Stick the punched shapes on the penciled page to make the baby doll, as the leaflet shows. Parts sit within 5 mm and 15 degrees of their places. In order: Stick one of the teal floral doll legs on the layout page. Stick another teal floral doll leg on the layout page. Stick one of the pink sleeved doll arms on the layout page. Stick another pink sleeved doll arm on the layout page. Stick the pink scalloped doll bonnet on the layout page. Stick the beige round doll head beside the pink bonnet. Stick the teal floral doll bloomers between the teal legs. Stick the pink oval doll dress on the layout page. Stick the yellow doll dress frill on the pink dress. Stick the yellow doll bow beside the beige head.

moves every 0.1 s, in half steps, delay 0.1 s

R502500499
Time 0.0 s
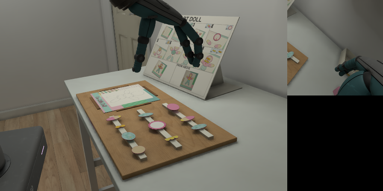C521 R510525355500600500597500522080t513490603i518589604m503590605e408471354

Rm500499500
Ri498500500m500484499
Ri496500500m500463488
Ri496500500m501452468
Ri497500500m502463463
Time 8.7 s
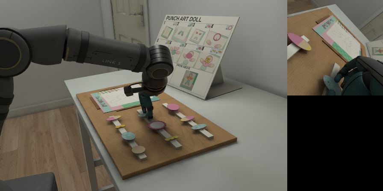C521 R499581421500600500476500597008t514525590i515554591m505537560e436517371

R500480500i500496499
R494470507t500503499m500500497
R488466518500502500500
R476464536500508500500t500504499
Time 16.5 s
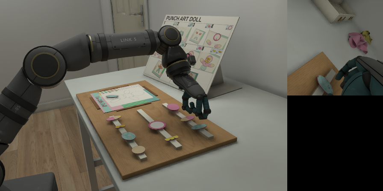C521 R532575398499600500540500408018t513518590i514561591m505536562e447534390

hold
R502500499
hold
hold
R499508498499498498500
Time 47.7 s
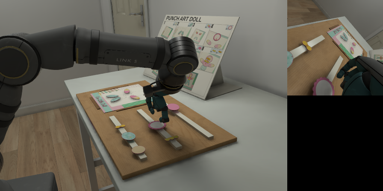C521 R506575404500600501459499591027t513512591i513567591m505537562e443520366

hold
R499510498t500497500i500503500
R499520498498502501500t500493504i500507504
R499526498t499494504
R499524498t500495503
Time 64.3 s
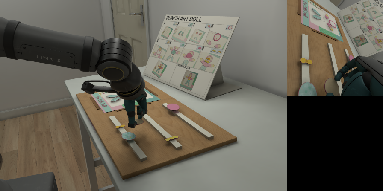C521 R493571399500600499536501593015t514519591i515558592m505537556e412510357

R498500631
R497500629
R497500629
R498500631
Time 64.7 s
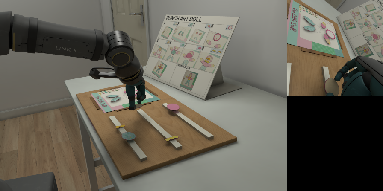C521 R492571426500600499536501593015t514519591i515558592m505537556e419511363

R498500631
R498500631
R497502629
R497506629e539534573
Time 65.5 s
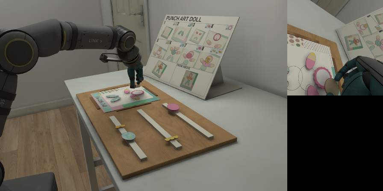C521 R491574470500600499536501593015t514519591i515558592m505537556e434522385

hold
hold
hold
R501498497502500499500
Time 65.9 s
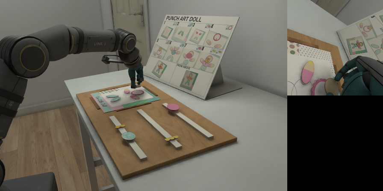C521 R491576473500600500536500593015t514519591i515558592m505537556e434523388

hold
hold
hold
Ri500494497m500501499
hold
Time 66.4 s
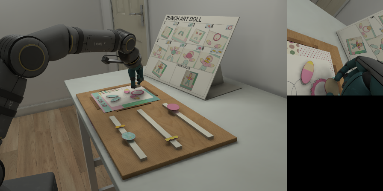C521 R491575473500600500536500593015t514519591i514558592m505537556e434523387

R501498497
hold
hold
R501508497t499503499i501495498
R501518497t499502499
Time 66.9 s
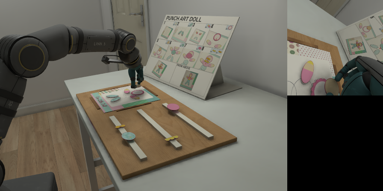C521 R491576473500600500536500593016t514519591i514558592m505537555e434523387

R501526497
R500524500i501496498
R500518500t499501499
R500512500m500500501
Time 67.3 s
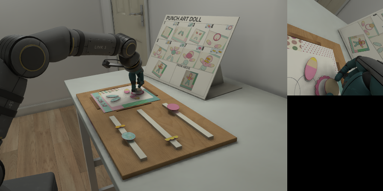C521 R491580473500600500536500593016t514519591i514558592m505537555e435523387

R501508497
Ri500496499
R501504497499500503500
Rm500499501
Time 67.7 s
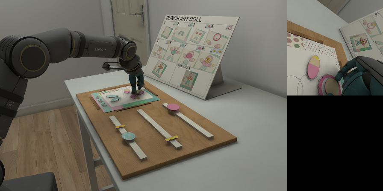C521 R491581473500600500536499593016t513519591i514558591m505537556e435524388

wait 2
Ri500498500
Rt500500499i500499500m500501499
Rt500499500i500501500
Rt500498500i500502500
Rt500497500i500503500
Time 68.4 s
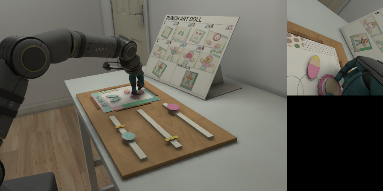C521 R491581473500600500536500593017t513518590i514559591m505538556e435524388

Rt499496500i499504500
Rt499494500i499508500m500499503
Ri499508500m500499504
Rt500497500i499507500m500500504
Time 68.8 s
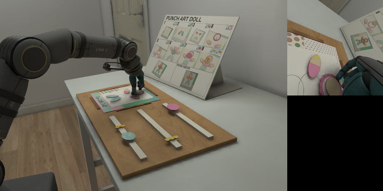C521 R491582473499600500536500593027t512512590i513567591m505537559e435524388

Rm500500504
R500494500t501500500i500500501
R500486500i500498500
R495482489498500501500
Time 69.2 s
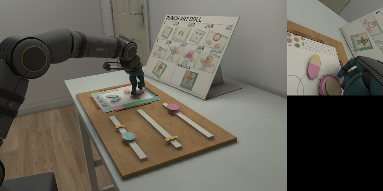C521 R491581473499600500536500593028t513512590i513568591m505537562e435524388

R487486469493500503500
R483492459491500504500i500499500
R488498466493500503500
R494504481
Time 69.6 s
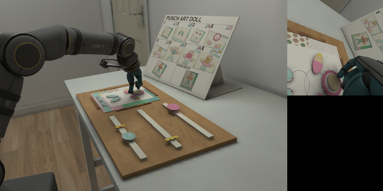C521 R488579468498600496536505593027t513512590i513567591m505537562e433521385

R498510490
hold
R501506497
R502498499
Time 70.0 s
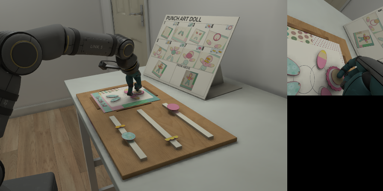C521 R488580467498600495536505593027t513512590i513566591m505537562e433521384

R502486499
R501474493500502500500
R499464481502504499500
R499462461506508498500
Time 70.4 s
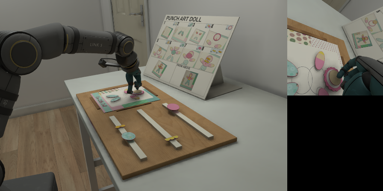C521 R488577466498600495537505593027t513512590i513566591m505537562e432520383

R500466437506512498500
R499474409506518498500
R498482384504524498500
R498490369503528497500
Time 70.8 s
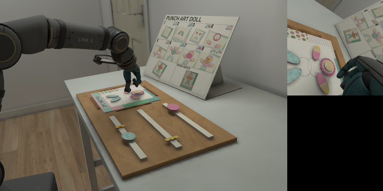C521 R488572451499600499547501588027t513512590i513566591m505537562e424513372

R499496362502530499500
R499498362500530500500
R499498362498530501500
R498500363498528501500
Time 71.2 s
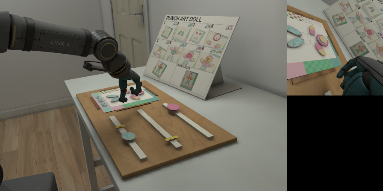C521 R488571423500600501564499577027t513512590i513566591m505537562e411510358

R499502362498528501500
R500504364498528501500
R501506370498528501500
R499510388499524503500
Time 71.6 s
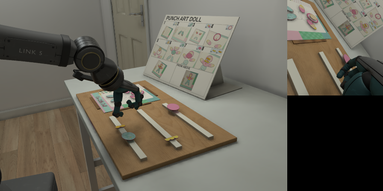C521 R487572399501600501577499564027t513512590i513566591m505537562e399511349

R500512416499518503500
R501510445498512501500
R502506473
hold
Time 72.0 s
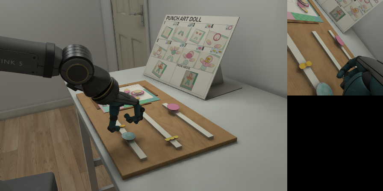C521 R487574389500600501581499559027t513512590i513566591m505537562e395512347

hold
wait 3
R503500501
hold
hold
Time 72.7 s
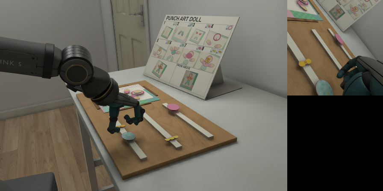C521 R487574390500600500581500559027t513512590i513566591m505537562e395512347

hold
R502510499500504500500
R502520499500508500500
R502524499501510502500
R502524499501508502500
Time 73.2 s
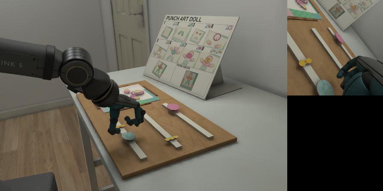C521 R487576389500600500583500556027t513512590i513566591m505537562e395512348

R502518499
R502514499
R502510499
hold
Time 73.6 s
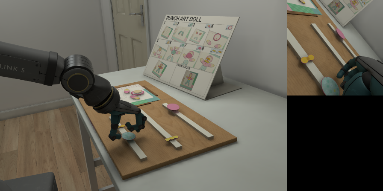C521 R487579389499600500584500554027t513512590i513566591m505537562e396511348

hold
hold
Rt500502500i500497500
Rt501508500i501492500
Ri501496500
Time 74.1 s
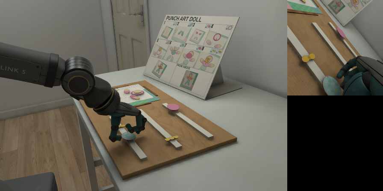C521 R487580389499600500584500554023t513514590i513564591m505537562e396511348

Rt500502500m500500499
Rt499497500i500498500m500500501
Rt499495500i500495500
Rm500500501
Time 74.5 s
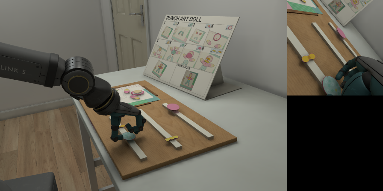C521 R487580389499600500584500554020t513515590i514559591m505537563e396511348

Rt501500500i500499500
Rt500504500i500498499m500500498
Rm500500497
Rt500504499i500497499
Rt501504499i501496499m500500497
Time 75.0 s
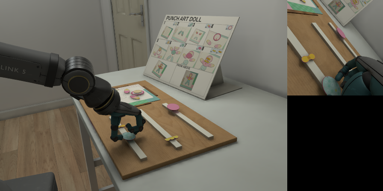C521 R488580390499600500584500554017t513517590i514558591m505537561e396511348

Rm500500497
Rt501504499i501495498
Rm500500497
hold
Rm500500497
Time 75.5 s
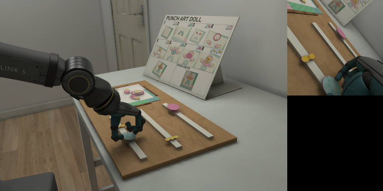C521 R487580389499600500584500554016t514519591i514559591m505537555e396511348

Rt500503499
hold
Rm500501498
R500496500500502500500
R500494500500510500500
R502494499500518500500
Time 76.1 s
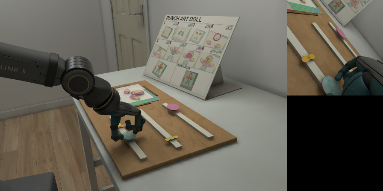C521 R487579390499600500585500552017t514519591i514559591m505538553e396511348

R502496499500522500500
R502496499500522500500
R502492499500516500500
R502486499
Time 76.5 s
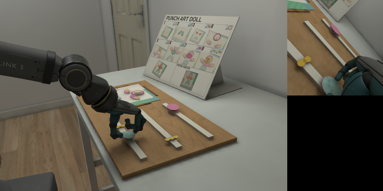C521 R487578389499600500592500540017t514519591i514559591m505538553e394512350

R500478506
R499472513
R497472529
R495476545
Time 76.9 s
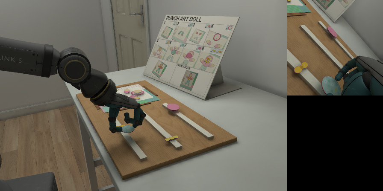C521 R487574392500600500592500540017t514519591i514559591m505538553e393512351

R493484561
R491490573
R490494580
R489498583
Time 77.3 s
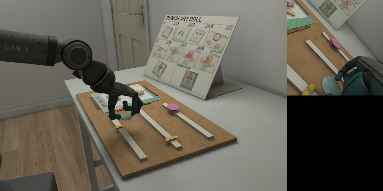C521 R485571405499600500592501540017t514519591i514559591m505538553e395511354

R489500583
R490500580
R490500580
R490500580
